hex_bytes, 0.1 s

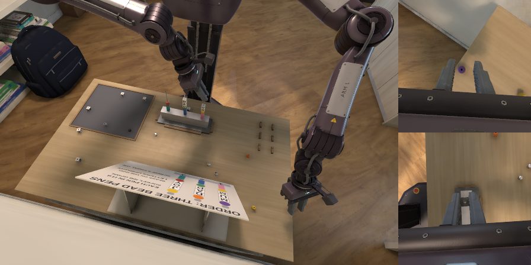R 49 526 464, 49 87 -9, -18 0 -98, 13. L 367 670 100, 15 87 -47, -96 0 -30, 28. Base. Camera 786, 5 86 50, 100 -5 0

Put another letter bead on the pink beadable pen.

7F880280F800800800FFF800800800800800800BDC800800800
